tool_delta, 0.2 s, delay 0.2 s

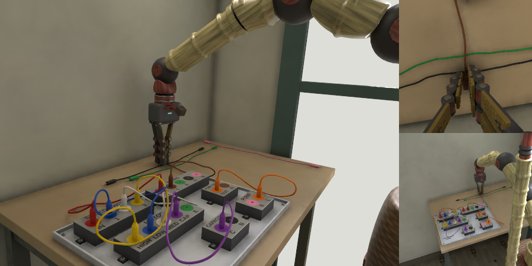R -101 292 902, 1 100 -1, -69 0 -73, 10. Camera 316, 1 22 98, 100 -6 0

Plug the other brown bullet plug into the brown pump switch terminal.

R526500399502511469496
